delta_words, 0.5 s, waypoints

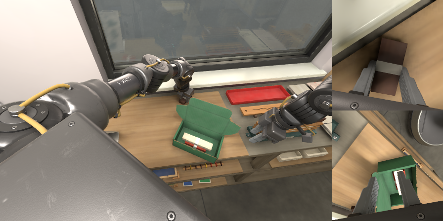R 340 529 295, -23 97 11, -44 0 -90, 34. L 115 715 660, 16 97 20, 79 0 -61, 39. Base. Head 38 52. Camera 743, 0 78 62, 100 0 0

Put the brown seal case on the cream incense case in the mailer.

R right 0 L right 4 up 68 near 40 close 39 B500500500
